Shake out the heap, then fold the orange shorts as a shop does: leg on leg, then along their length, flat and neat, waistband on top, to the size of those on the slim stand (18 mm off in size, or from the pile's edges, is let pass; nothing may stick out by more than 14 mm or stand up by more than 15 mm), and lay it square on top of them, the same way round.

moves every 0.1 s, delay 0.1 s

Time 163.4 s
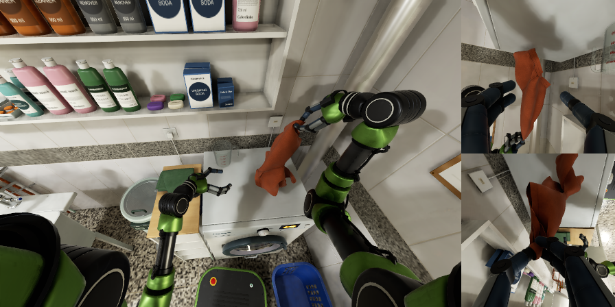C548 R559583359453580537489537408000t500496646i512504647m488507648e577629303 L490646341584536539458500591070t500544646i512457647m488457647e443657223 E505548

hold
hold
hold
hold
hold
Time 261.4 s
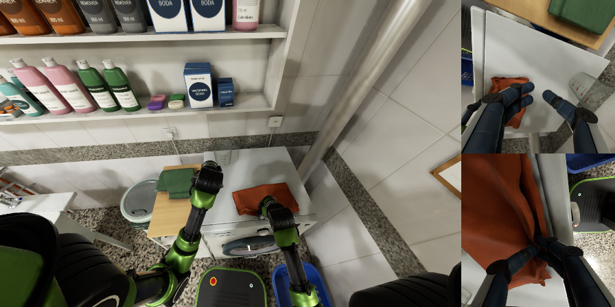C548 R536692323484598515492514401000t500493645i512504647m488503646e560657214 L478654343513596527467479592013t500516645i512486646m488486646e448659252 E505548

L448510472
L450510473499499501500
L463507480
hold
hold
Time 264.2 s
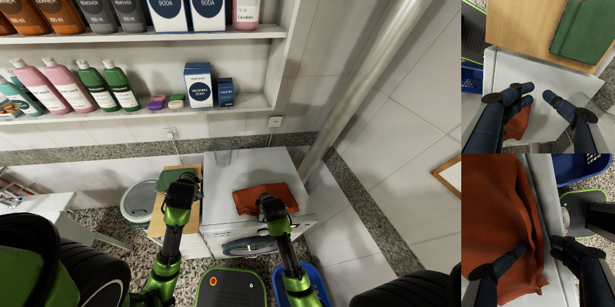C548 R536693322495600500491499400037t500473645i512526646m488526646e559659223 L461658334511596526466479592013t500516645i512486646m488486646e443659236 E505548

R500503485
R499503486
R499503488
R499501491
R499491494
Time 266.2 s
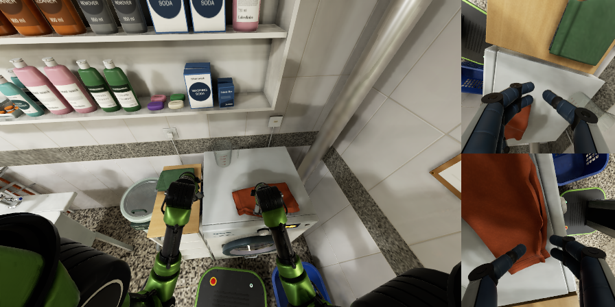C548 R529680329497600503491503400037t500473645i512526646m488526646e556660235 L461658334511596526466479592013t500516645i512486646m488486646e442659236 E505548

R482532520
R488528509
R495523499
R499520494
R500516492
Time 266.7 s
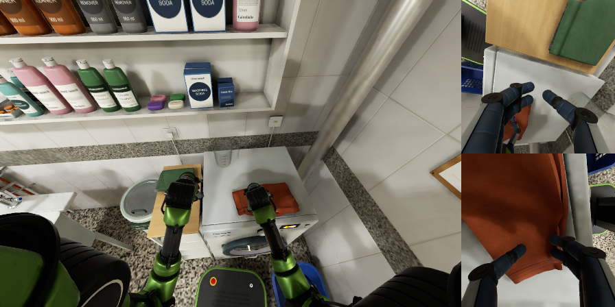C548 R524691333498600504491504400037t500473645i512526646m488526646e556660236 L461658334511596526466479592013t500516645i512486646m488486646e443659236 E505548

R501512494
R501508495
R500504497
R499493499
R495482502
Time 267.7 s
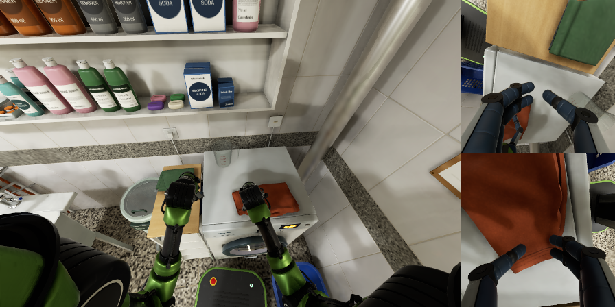C548 R516687334498600505491504400037t500473645i512526646m488526646e553659241 L461658334511596526466479592013t500516645i512486646m488486646e443659236 E505548

R488512498
R495515494
R499516492
R500514493
R500511494
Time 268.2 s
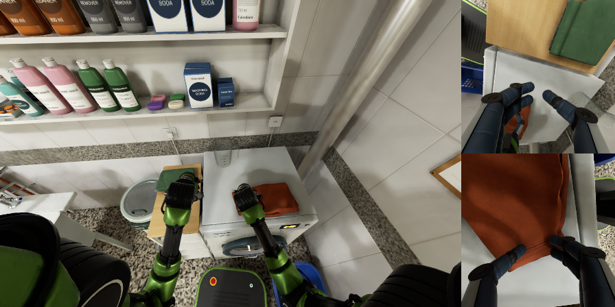C548 R513692333497600505491504400037t500473645i512526646m488526646e554660240 L461658334511596526466479592013t500516645i512486646m488486646e442659236 E505548

R500508495
R501503496
R501492498
R500482500m500500501
R500481501i500502501
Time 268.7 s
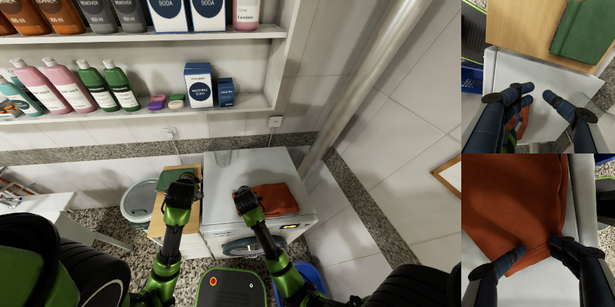C548 R513693332497600504491504400036t500473645i512525646m488526646e554660239 L461658334511596526466479592013t500516645i512486646m488486646e443659236 E505548

hold
Ri500501500
hold
hold
hold
Ri500499500
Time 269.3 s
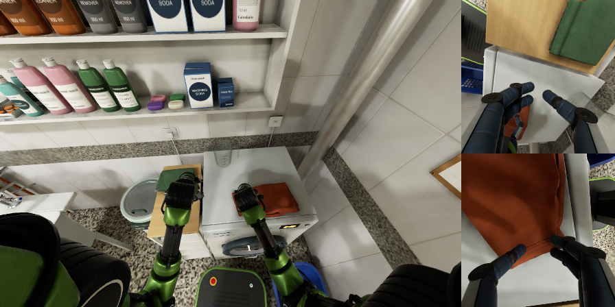C548 R513689333497600505491504400037t500473645i512527646m488526647e553660240 L461658334511596526466479592013t500516645i512486646m488486646e443659236 E505548

R500498499500502500500t500496500i500504500m500504499
R497494500500508500500t500495500m500505499
R495488500500516500500t500496500m500504500
R492484501500521500500i500502500
R492482501499524500500
R491482501499525500500
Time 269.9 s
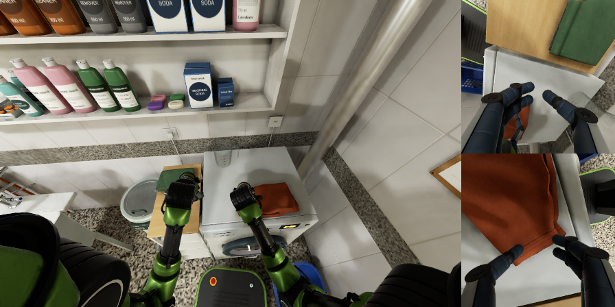C548 R511685333498600505473504404045t500468645i512530647m488531647e551659244 L461658334511596526466479592013t500516645i512486646m488486646e443659236 E505548

R492482501499526500500
R493487501499526500500
R495492501499525500500
R496496501499525500500
R496499500499524500500
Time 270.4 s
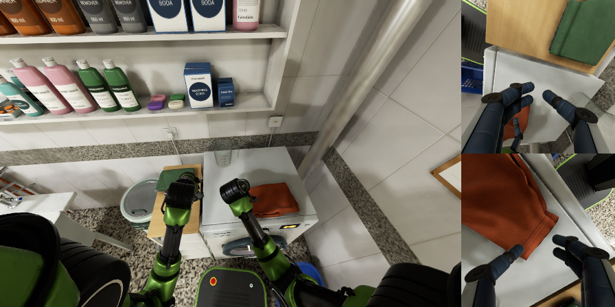C548 R509681334499600504442502418046t500468645i512531647m488531647e545658252 L461658334511596526466479592013t500516645i512486646m488486646e443659236 E505548

R496499500499524500500
R496500500499524500500
R497499500499523500500
R497500500500522501500
R497500500502519502500
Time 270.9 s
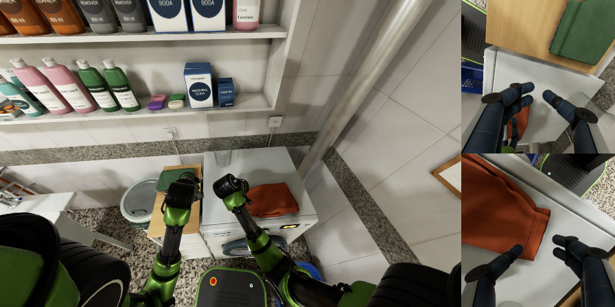C548 R507681334500600503420501440046t500468645i512531647m488531647e541656257 L461658333511596526466479592013t500516645i512486646m488486646e443659236 E505548

R497500499505516504500
R498500499508514506500
R498500499509512507500
R499500499507509505500
hold
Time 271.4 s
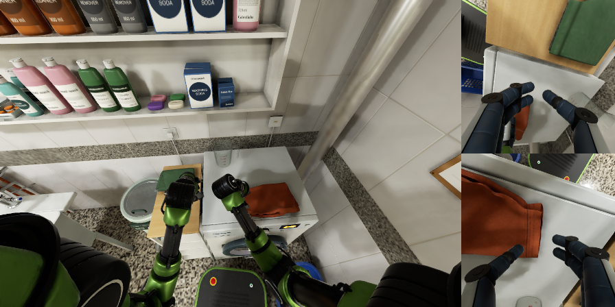C548 R506681334494599511410500456046t500468645i512531647m488531647e542657255 L461658333512596526466479592013t500516645i512486646m488486646e443659236 E505548

hold
hold
R500499499
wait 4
R501499499
hold
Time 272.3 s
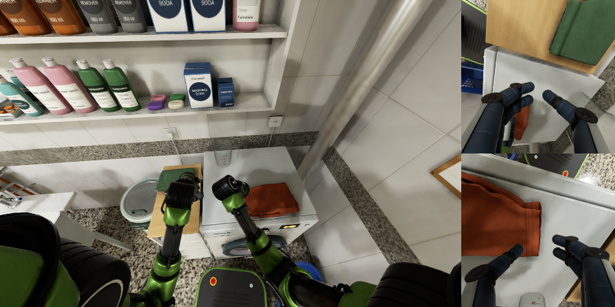C548 R506681334493599513409499458046t500468645i512531647m488531647e542657255 L461658333512596526466479592013t500516645i512486646m488486646e443659236 E505548

hold
R501500498
hold
Re502495498 L500500499e499494496
R500500499e502491497 Le498489493
Re503487496 Le497484490
Re503484496 Le497481488
Re504482495 Le496478487
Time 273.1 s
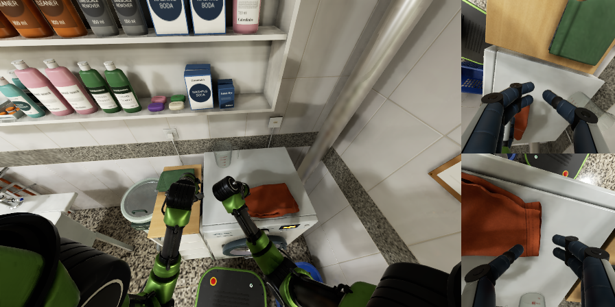C548 R506684334493599513409499458046t500468645i512531647m488531647e543657254 L461661334512596526466479592013t500516645i512486646m488486646e442658233 E505548

Re504479494 Le496475486
Re505476494 Le496472485
Re504474494 Le496470484
Re504473495 Le496468485
Re504472495 Le496468486
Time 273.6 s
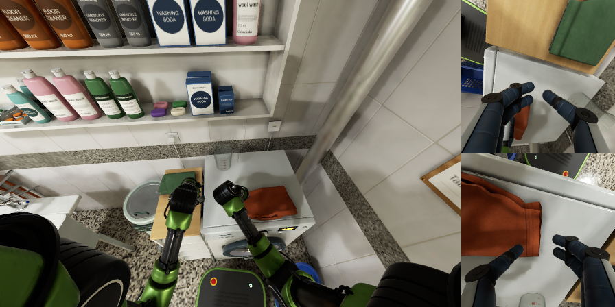C548 R506692334494599513409500458046t500468645i512531647m488531647e544658252 L461669334512596526466479592013t500516645i512486646m488486646e441658229 E505548

Re504472495 Le496468487
R501500499e503472496 Le497468488
Re503472496 Le497468489
Re502472497 Le497468490
Re502471498 Le498469491
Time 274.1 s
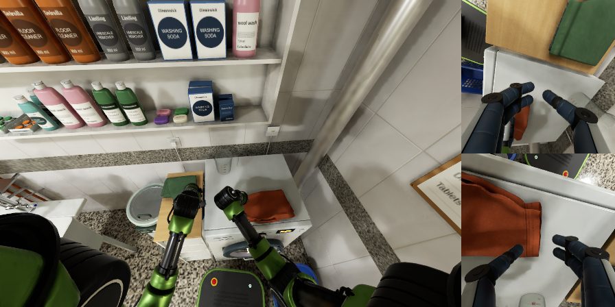C548 R506703334494599513409500458046t500468645i512531647m488531647e545658251 L461680334511596526466480592013t500516645i512486646m488486646e439657224 E505548

Re501471498 Le498469492
Re501473499 Le498471494
Re501476499 Le499474495
Re500480499 Le499479496
R500498499e500484500 Le500483497
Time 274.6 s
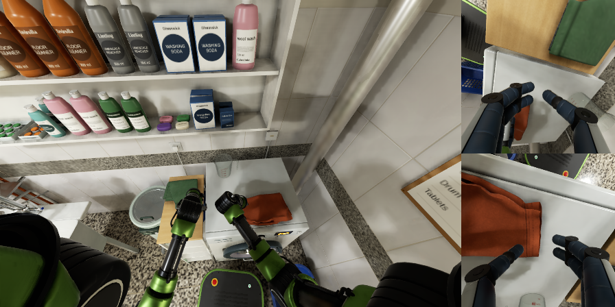C548 R506714334494599513409499458046t500468645i512531647m488531647e545658250 L461691334511596526466480592013t500516645i512486646m488486646e439656221 E505548

Re500488500
L501498499
hold
hold
hold
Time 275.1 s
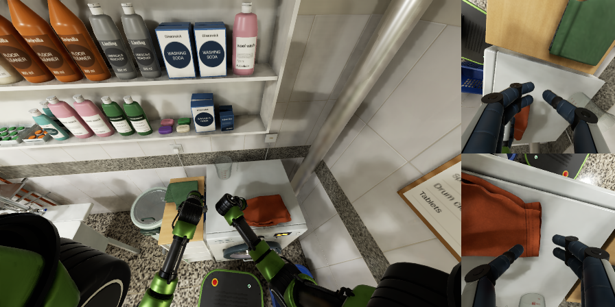C548 R506718334494599513409499458046t500468645i512531647m488531647e545658250 L462695334512596526466479592013t500516645i512486646m488486646e438656220 E505548

R500503499498502499500 L492500499497500496500t500505500i500494500m500495500
R499508500495504498500 L485501499494499492500t500514500i500486500m500486500
R498512500493506497500 L478502500492498488500t500521500i500478500m500479500
R498514500492507497500 L476502501492498487500t500526500i500474500m500474500
R497515500492507497500 L475503501491498487500t500527500i500472500m500472500
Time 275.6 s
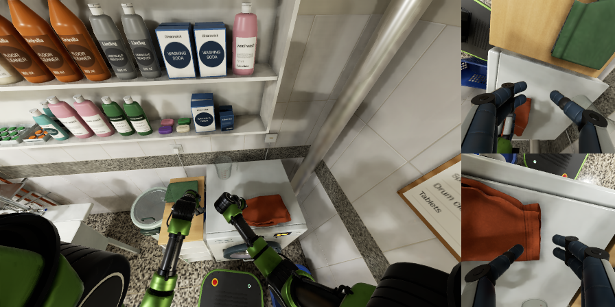C548 R506721334496600507407499463046t500468645i512531647m488531647e542657255 L456696334521596519463489592051t500535646i512466647m488467647e443656221 E505548

R498515500492507497500 L475502501492498487500t500528500i500472500m500471500
R498515500 L478502500492498488500t500527500i500473500m500473500
R500515499 L480502500493498488500t500522500i500480500m500480500
R501516498 L483502501493499489500t500514499i500486499m500486499
R501516498 L484501501493499490500i500493499
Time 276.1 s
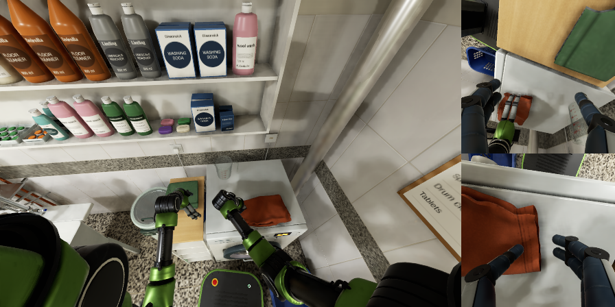C548 R505727334500600500405500469046t500468645i512531647m488531647e539655260 L448697334536593510460505592126t500573646i512429647m488430647e448658227 E505548

R500515499 L486500501494499491500
R500514499 L488500500495499493500m500499500
L492499500497499495500
R501505499500500500500
L499499499499500499500
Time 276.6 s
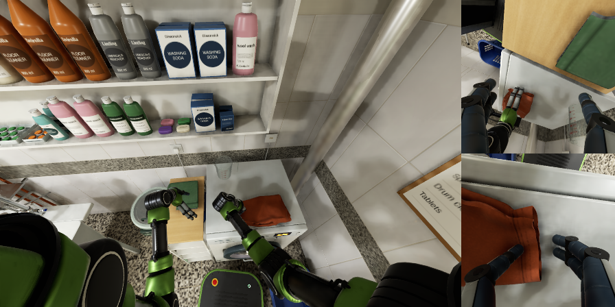C548 R505732334500600501405500469045t500468645i512531647m488531647e538655261 L444697334545589505460515591126t500575645i512427646m488426647e449659233 E505548

R501503499
Rt500499501
hold
hold
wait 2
L502499499
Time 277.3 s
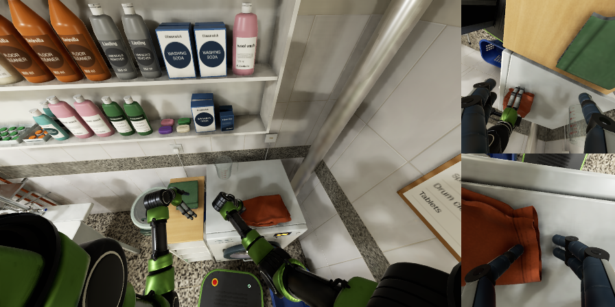C548 R505732335500600501405501469045t500468645i512531647m488531647e538655262 L444697335545589505460515591126t500575645i512427646m488426647e449659234 E505548

hold
Rt500498501
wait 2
R501502498501500496500
R500502499502500492500t500498501
R500502499504500488500
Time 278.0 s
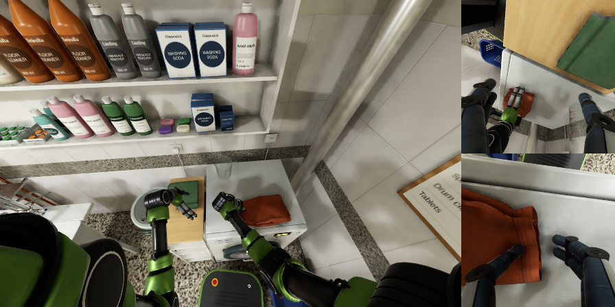C548 R505732335502600501405503469045t500468645i512531647m488531647e537654262 L444697334545589505460515591126t500575645i512427646m488426647e449659234 E505548

R500501499504500487500
R501500498504500490500
R502501498502500493500
Rt500501499m500501500
hold
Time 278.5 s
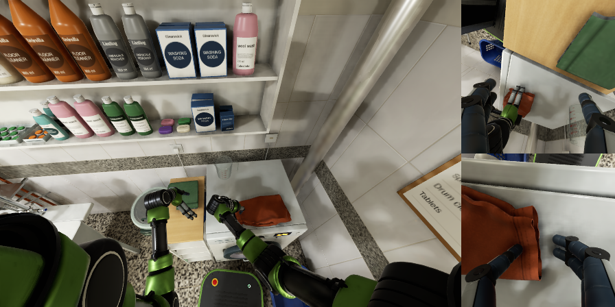C548 R505731335514599505406515469047t500467646i512531646m488531646e534653263 L444697334545589505460515591126t500575645i512427646m488426647e449659234 E505548

hold
Ri500500501
Rt500504500i500497501m500497501
Rt500505500i500496500m500496500
Ri500495500m500496500
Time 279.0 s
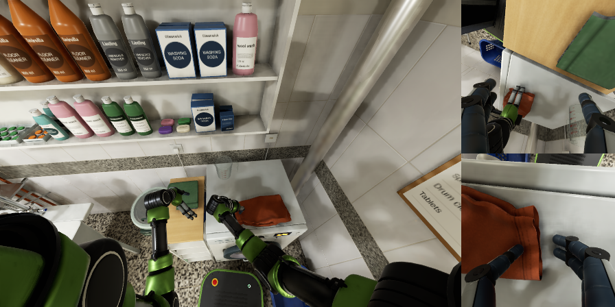C548 R505731335515599505406516469042t500470645i512530646m488530646e533653264 L444697334545589505460515591126t500575645i512427646m488426647e449659234 E505548

Rt500505500i500495500m500495500
Rt500505500i500496500
Rt500505500i500496500m500496500
Rt500505500i500496500m500496500
Rt500505500i500496500m500496500
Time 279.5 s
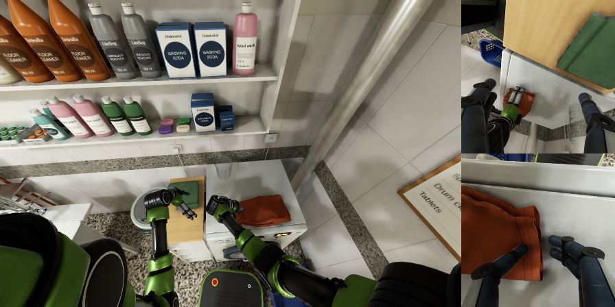C548 R505732335516599505406517470031t500476645i512524646m488525646e533653263 L444697334545589505460515591126t500575645i512427646m488426647e449659233 E505548

Rt500505500i500496501m500496501
Rt500505500i500496501m500497501
Rt500505500i500496501m500496501
Rt500505500i500495500m500495500
Rt500505500i500495500m500495500
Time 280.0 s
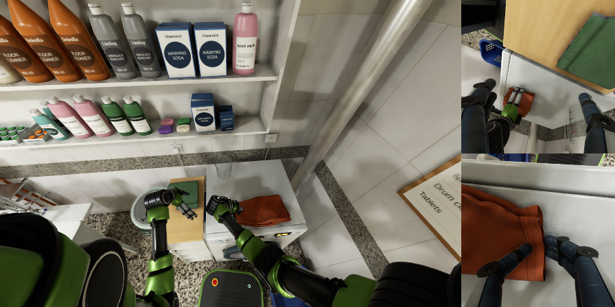C548 R505732334516599505406517470018t500483646i512517647m488518647e533653263 L444697334545589505460515591126t500575645i512427646m488426647e449659233 E505548

R501501499t500506500i500494500m500495500
Rt500506500i500495500m500495500
Rt500506500i500494500m500495500
Rt500501499i500494500m500494500
Ri500493499m500494499
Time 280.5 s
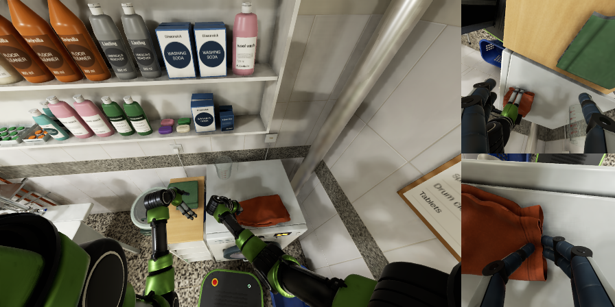C548 R505732335516598506406517470010t500486647i512512648m488514648e533653264 L444697334545589505460515591126t500575645i512427646m488426647e449659233 E505548

Ri500493499m500493499
Ri500493499m500493499
Ri500494499m500493499
Ri500494499m500492499
Ri500494499
